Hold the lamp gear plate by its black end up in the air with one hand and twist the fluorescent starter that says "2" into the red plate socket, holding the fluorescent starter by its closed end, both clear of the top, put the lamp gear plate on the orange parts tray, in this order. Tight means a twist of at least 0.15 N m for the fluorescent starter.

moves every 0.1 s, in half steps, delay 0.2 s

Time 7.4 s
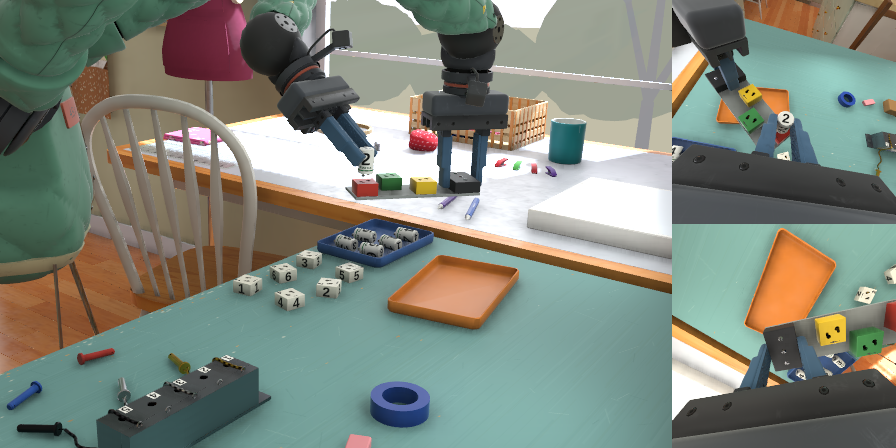C517 R546574539500600500403500478037e473468449 L512563528562564455441500419019e480483671

hold
hold
L498500502
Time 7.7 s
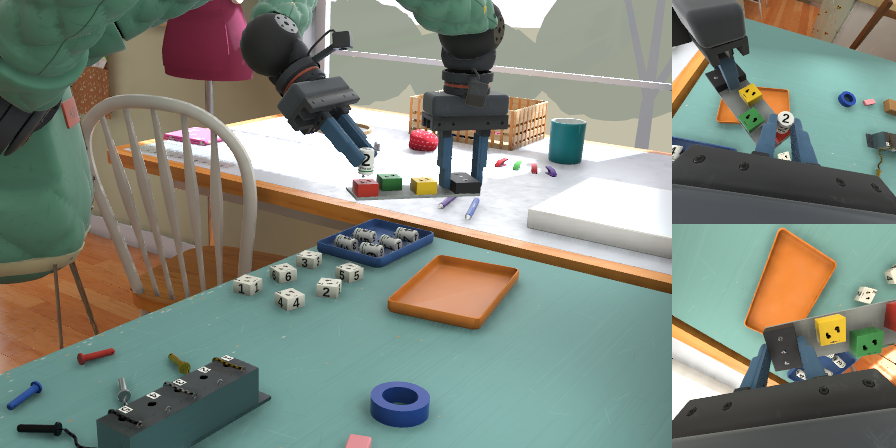C517 R547574539500600500403500478037e473468449 L512563528562564455441500419019e481484671

L498506502500504500500
L498506502
L498504502
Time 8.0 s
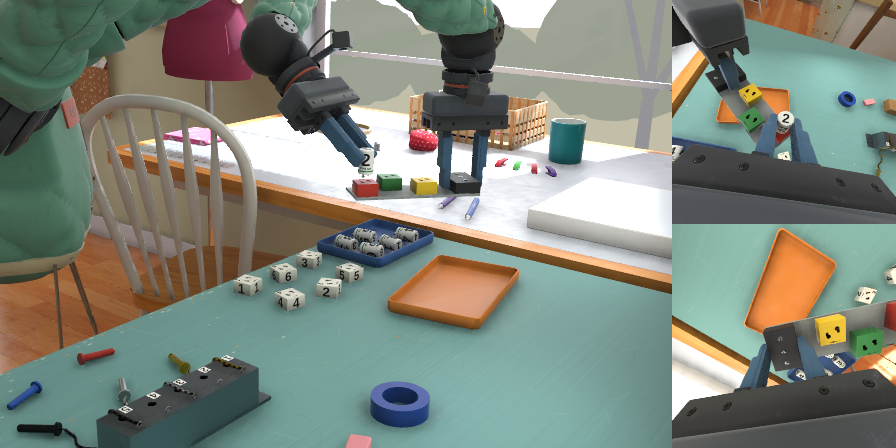C517 R547574539500600500403500478037e473468449 L512563528562564455441500419019e481484671

L498502502
L498502502498502500500
